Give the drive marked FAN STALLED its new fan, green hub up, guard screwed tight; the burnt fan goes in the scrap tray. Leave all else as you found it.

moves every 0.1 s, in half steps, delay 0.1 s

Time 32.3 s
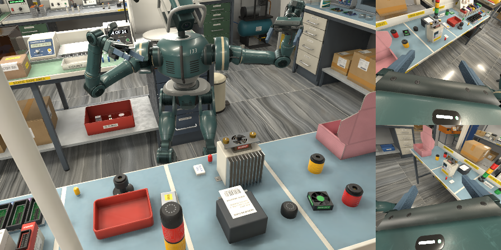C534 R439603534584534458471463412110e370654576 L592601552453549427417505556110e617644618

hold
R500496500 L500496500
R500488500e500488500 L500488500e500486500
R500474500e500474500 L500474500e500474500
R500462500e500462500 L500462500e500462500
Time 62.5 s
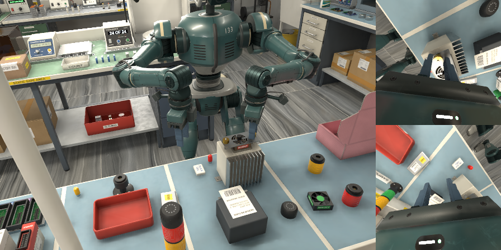C534 R487636430500600500532500595041e438600484 L546649449500600500454500411028e602606499

L500500500501620498500
L500500500500620500500
L500500500500622500500
L500500500500622500500
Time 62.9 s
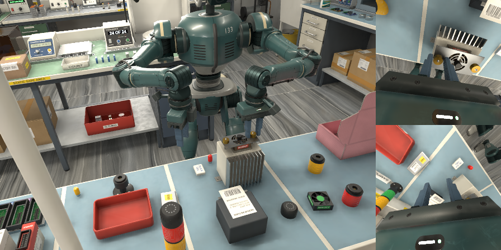C534 R487636430500600500532500595041e438600484 L546649449500600500402500481028e602604498

L500500500502620501500
L500500500502620501500
L500500500500620500500
L500500500500622500500
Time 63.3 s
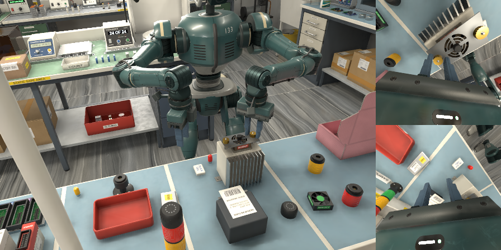C534 R487636430500600500532500595041e438600484 L546649449500600500424499565028e602602498

L500500500500622500500
L500500500500620500500
L500500500500620500500
L500500500500620500500
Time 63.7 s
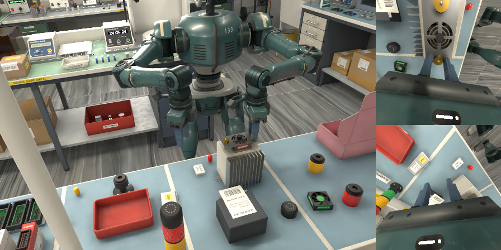C534 R487636430500600500532500595041e438600484 L546649449500600500503500600028e603601498

L500500500500622500500
L500500500500622500500
L500498500500620500500
L500498500501620498500
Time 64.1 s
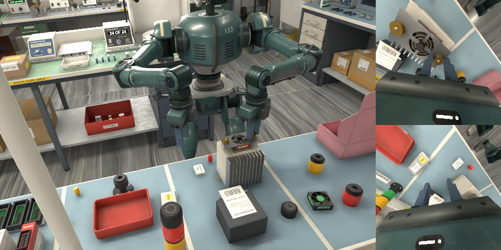C534 R487636430500600500532500595041e438600484 L546649449500600500580500560028e603600498

L500500500501622498500
L500502500500622500500
L500500500500620500500
L500500500500612500472
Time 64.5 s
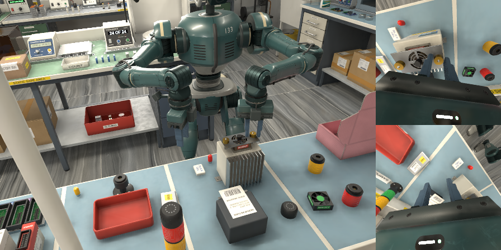C534 R487636430500600500532500595041e438600484 L546649449500600500597500476028e603599498

L500500500500572500500
L500500500500526500500
hold
hold
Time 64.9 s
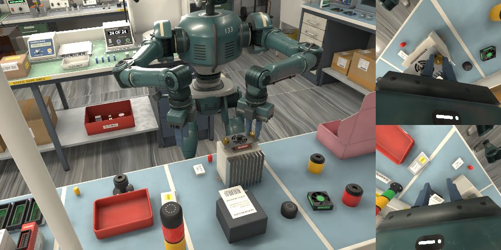C534 R487636430500600500532500595041e438600484 L546649449500600500578500437021e603598498

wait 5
L499498502500450500500
L499498502500402500500
L499498502500382500500
L497498501500380500500
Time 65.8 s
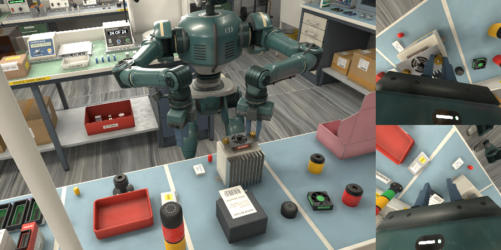C534 R487636430500600500532500595041e438600484 L546649449500600500595500468021e603598498

L497498501500380500500
L497498501500380500500
L497498501500378500500e501512503
L497498501500378500500
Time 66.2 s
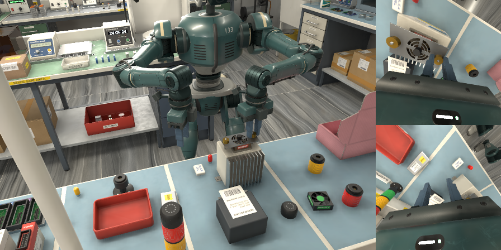C534 R487636430500600500532500595041e438600484 L547649449500600500584500554021e603599498

L497498501500380500500
L497498501500380500500
L497498501498378499500
L497498501498380499500
